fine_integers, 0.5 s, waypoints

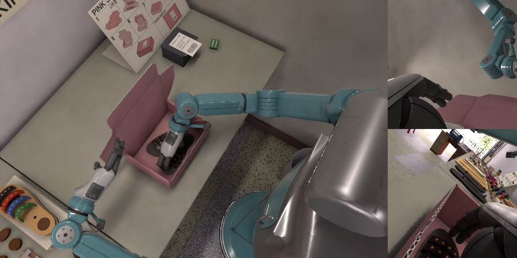R 504 34 835, -2 11 -99, 4 99 11, 78, tips 15 -4 124, 21 89 125, 4 89 125. L 609 171 1054, 55 -73 -41, 41 66 -63, 96, tips 15 12 122, 21 -106 124, 4 -106 125. Base. Camera 266 246 1818, 22 -32 -92, -85 -53 -1
50416,3355,83504,-656,-31159,-1659,7837,1473,-439,12383,2101,8906,12534,380,8890,12537,60947,17079,105367,1803,21527,-10513,9600,1494,1229,12248,2142,-10622,12404,419,-10632,12549,0,0,0

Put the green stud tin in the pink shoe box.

50846,-466,92841,-2749,-31475,-1191,6911,1492,502,12487,2098,8918,12526,385,8913,12539,60941,17107,105369,1804,21524,-10510,9600,1494,1255,12365,2129,-10541,12475,425,-10652,12546,-2,3,1
